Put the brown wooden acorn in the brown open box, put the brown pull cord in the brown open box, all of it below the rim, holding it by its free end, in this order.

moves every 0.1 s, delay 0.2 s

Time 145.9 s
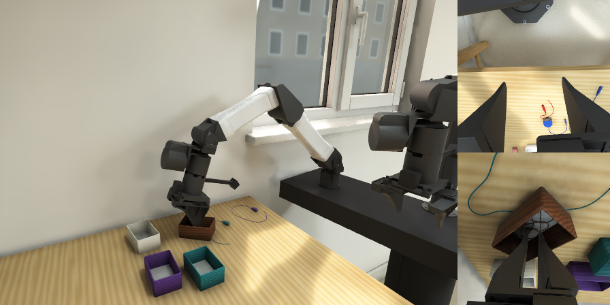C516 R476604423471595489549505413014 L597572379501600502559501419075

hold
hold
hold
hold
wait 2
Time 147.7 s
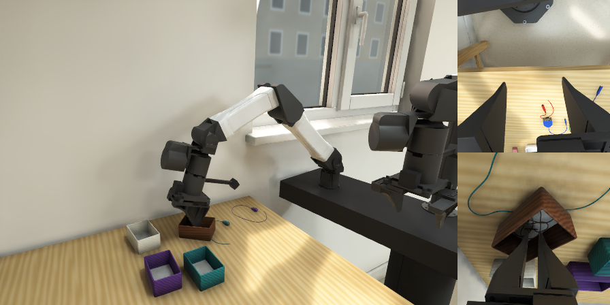C516 R476604423471595489549505413014 L597572379501600502559501419075

hold
hold
hold
hold
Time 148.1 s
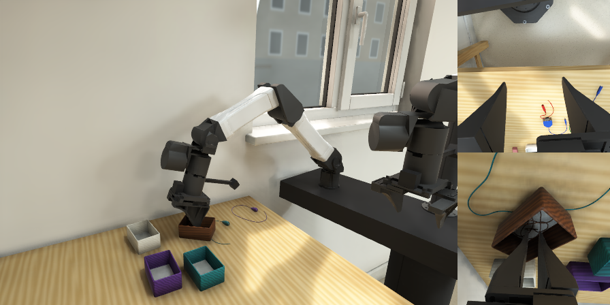C516 R476604423471595489549505413014 L597572379501600502559501419075

hold
hold
hold
hold
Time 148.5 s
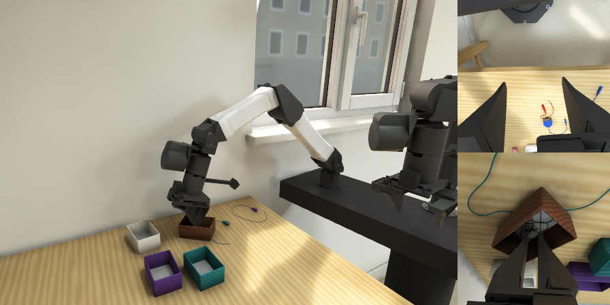C516 R476604423471595489549505413014 L597572379501600502559501419075

hold
hold
hold
hold
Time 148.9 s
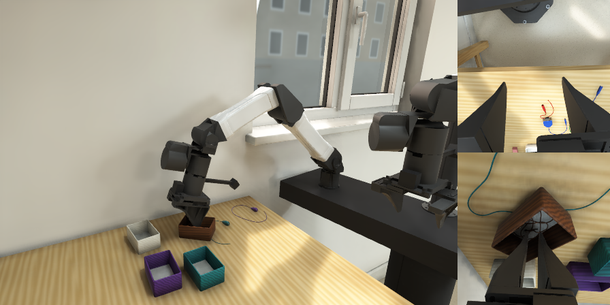C516 R476604423471595489549505413014 L597572379501600502559501419075

hold
hold
hold
hold
hold
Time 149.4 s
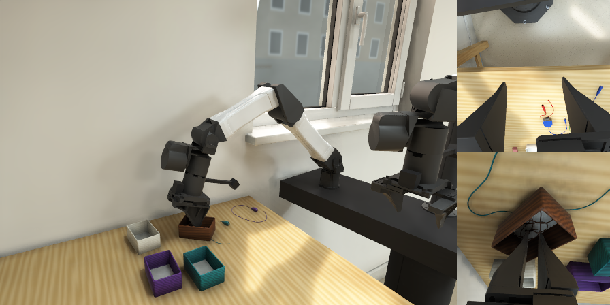C516 R476604423471595489549505413014 L597572379501600502559501419075

hold
hold
hold
hold
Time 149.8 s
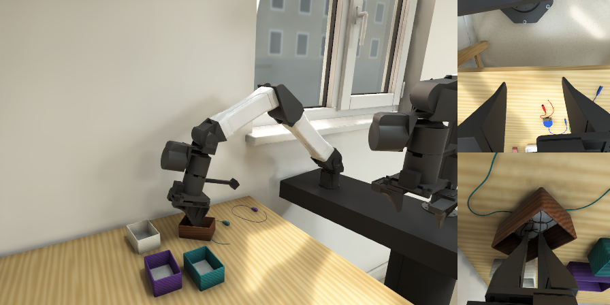C516 R476604423471595489549505413014 L597572379501600502559501419075

hold
hold
hold
hold
hold
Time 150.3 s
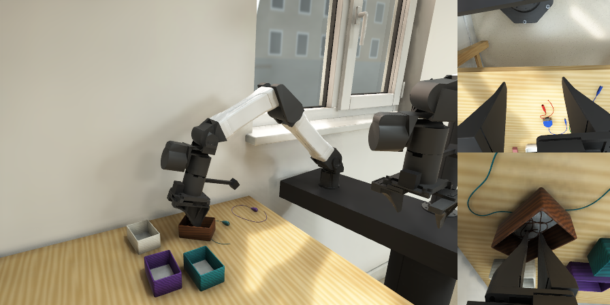C516 R476604423471595489549505413014 L597572379501600502559501419075

hold
hold
hold
hold
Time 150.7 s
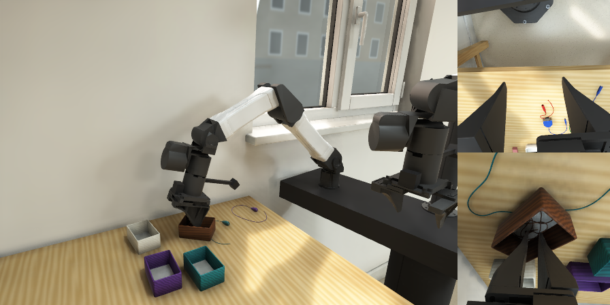C516 R476604423471595489549505413014 L597572379501600502559501419075

hold
hold
hold
hold
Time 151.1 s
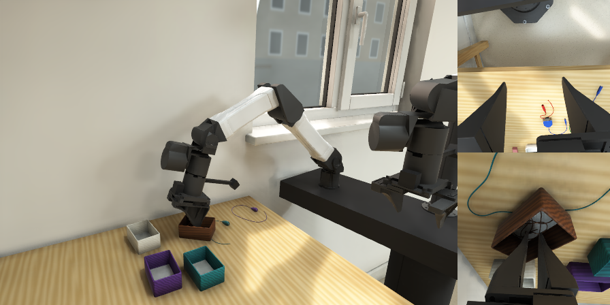C516 R476604423471595489549505413014 L597572379501600502559501419075

hold
hold
hold
hold
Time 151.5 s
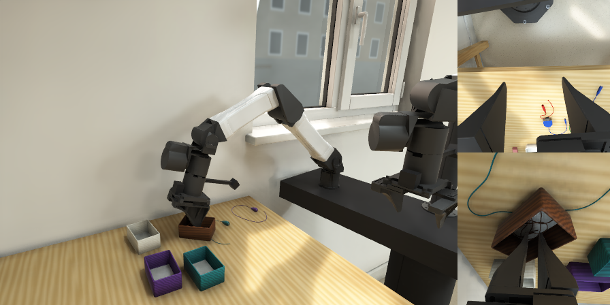C516 R476604423471595489549505413014 L597572379501600502559501419075

hold
hold
hold
hold
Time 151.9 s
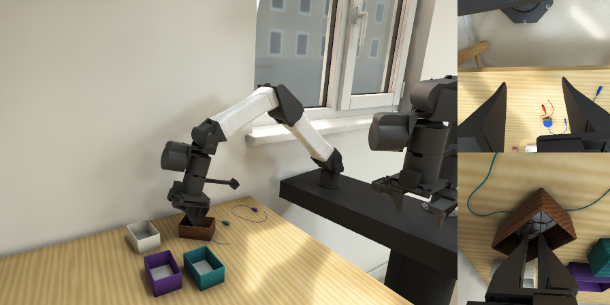C516 R476604423471595489549505413014 L597572379501600502559501419075

hold
hold
R503489501502499500508
R504465500502499501500
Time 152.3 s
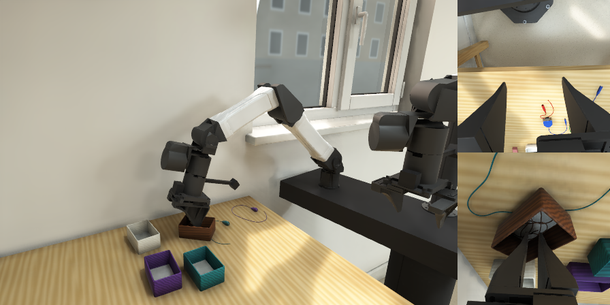C516 R476604423471595489549505413014 L597572379501600502559501419075

R511441500501501502500
R519419499500502502500
R532408500500502503500
R544408502500502502500
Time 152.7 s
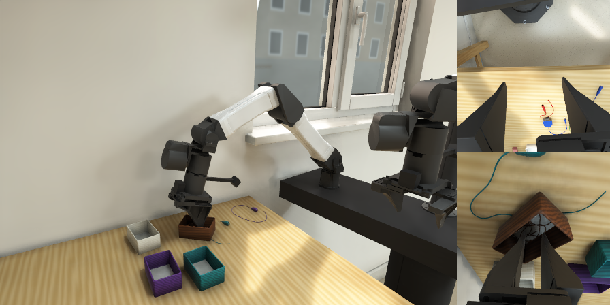C516 R478601424474596490550505413022 L597572379501600502559501419075

R550423504
R551446507
R544473511
hold
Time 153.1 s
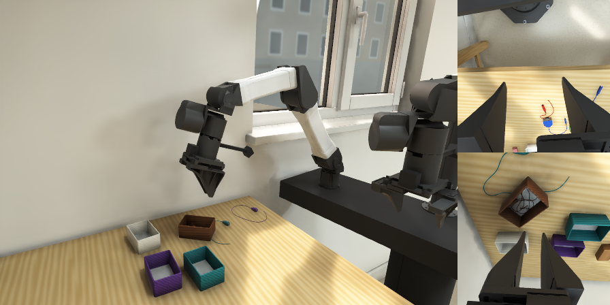C516 R486576422468594487550504413022 L597572379501600502559501419075

hold
hold
R508496506502503499500
hold
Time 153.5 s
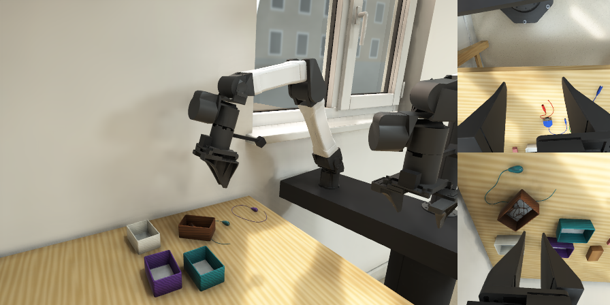C516 R494573424472595489550504413022 L597572379501600502559501419075

R507496505502502499528
hold
R506496505502502500500
hold
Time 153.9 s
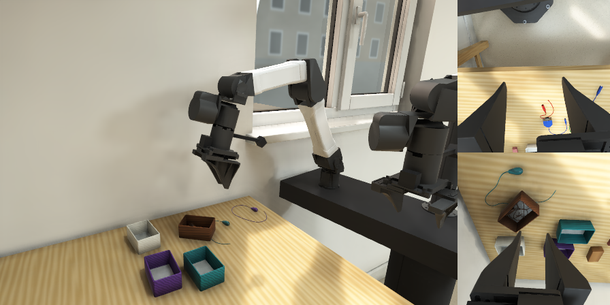C516 R494573424472595489549504413044 L597572379501600502559501419075

hold
hold
hold
hold
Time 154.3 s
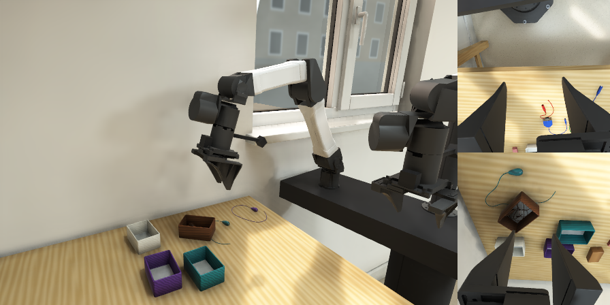C516 R495573424473596489549504413050 L597572379501600502559501419075

hold
hold
hold
hold
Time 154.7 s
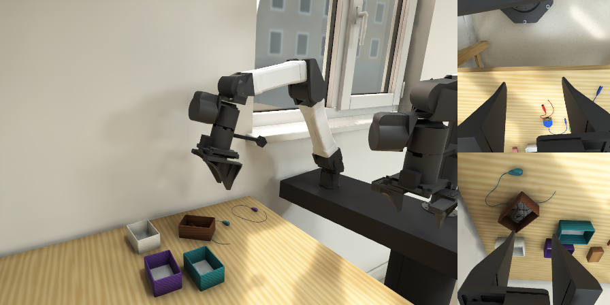C516 R495573424473596489549504413050 L597572379501600502559501419075

done
